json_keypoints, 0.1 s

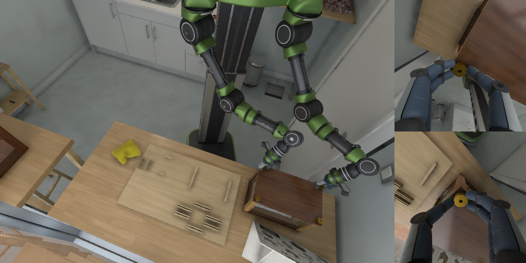R 549 145 1070, 0 -1 -100, -47 88 -1, 20, tips 0 -19 145, 12 18 146, -12 18 147. L 654 417 1070, 1 0 -100, 6 -100 0, 21, tips 0 20 146, 12 -18 146, -12 -18 146. Base. Camera 973 -274 2038, -55 7 -83, 3 100 6
{"right": {"points": [549.2, 145.8, 1190.3, 559.0, 127.4, 1070.5, 540.0, 162.8, 1070.2], "thumb": [0.0, -19.2, 145.1], "index": [11.5, 18.2, 146.0], "middle": [-11.5, 18.1, 146.6]}, "left": {"points": [653.5, 417.8, 1190.0, 655.4, 397.0, 1070.1, 652.9, 437.5, 1069.9], "thumb": [0.0, 19.8, 145.6], "index": [11.5, -17.7, 145.8], "middle": [-11.5, -18.1, 145.8]}, "base": [0.0, 0.0, 0.000]}

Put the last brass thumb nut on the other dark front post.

{"right": {"points": [550.0, 145.5, 1189.2, 566.3, 129.7, 1069.1, 534.0, 161.8, 1069.2], "thumb": [0.0, -21.4, 145.1], "index": [11.5, 21.3, 146.0], "middle": [-11.5, 21.4, 146.9]}, "left": {"points": [654.5, 417.3, 1189.3, 663.1, 396.0, 1069.2, 646.8, 439.8, 1069.3], "thumb": [0.0, 22.8, 145.6], "index": [11.5, -21.1, 145.1], "middle": [-11.5, -21.5, 145.7]}, "base": [0.2, 0.1, 0.000]}
